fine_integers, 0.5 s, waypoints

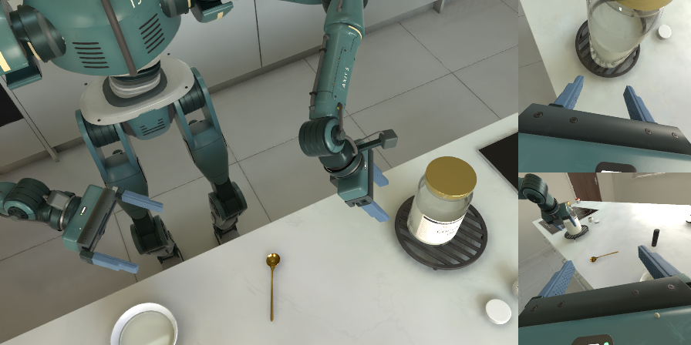R 508 -98 184, 60 75 -26, 78 -62 0, 110. L 597 333 112, 30 47 -83, 84 -54 0, 70. Camera 991 -32 920, -56 18 -81, 42 90 -8
50850,-9771,18379,-19362,-9339,-14838,10971,59701,33252,11203,-24197,-13276,-7365,6970

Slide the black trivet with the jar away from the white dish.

50864,-9780,18348,-19367,-9334,-14832,10971,59117,32252,13538,-24179,-13280,-7321,6970
